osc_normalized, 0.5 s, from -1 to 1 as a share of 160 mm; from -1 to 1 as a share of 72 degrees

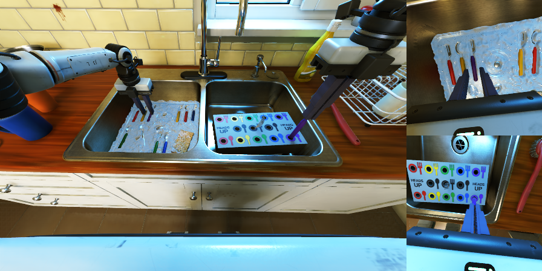R 415 -288 238, 0 0 -100, -3 -100 0, 4. L 639 269 45, 9 -1 -100, -3 -100 1, 30. Base. Head 0 52. Camera 145 0 489, 62 0 -79, 0 -100 0

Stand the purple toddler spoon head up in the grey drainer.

[0.002, -0.003, -0.300, 0.000, 0.000, 0.000, 1.00, 0.013, -0.004, -0.164, 0.000, 0.000, 0.000, 0.65, 0.000, 0.000, 0.000, 0.000, 0.000]
